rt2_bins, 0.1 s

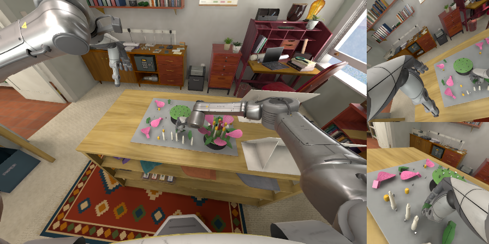R 657 9 56, -7 34 -94, 98 18 -1, 3, tips 16 36 134, 18 63 135, 7 47 75, -11 43 66. L 588 193 482, 0 0 -100, -100 0 0, 104, tips 9 10 133, 25 -112 135, 6 -113 135, -11 -113 131. Base. Head -3 47. Camera 137 -3 695, 68 -4 -73, -5 -100 0

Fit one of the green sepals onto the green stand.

0 134 124 137 125 129 115 255 128 128 128 128 128 128 128 128 127 128 128 126 128 128 128 128 128 128 0 128 128 128 128 128 128 128 128 128 128 128 128 128 128 128 128 128
